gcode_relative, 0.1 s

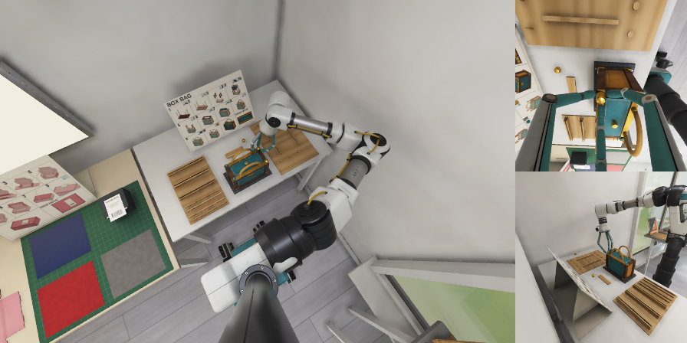R 461 -288 149, 0 31 -95, -89 43 14, 26, tips 0 -20 200, 17 10 199, -17 9 200. Base. Camera 31 -38 1119, 31 -18 -93, -50 -87 0

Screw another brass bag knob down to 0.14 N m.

G91 G1 X0.0 Y0.0 Z0.0 A-0.1 B0.0 C0.2 S26.2
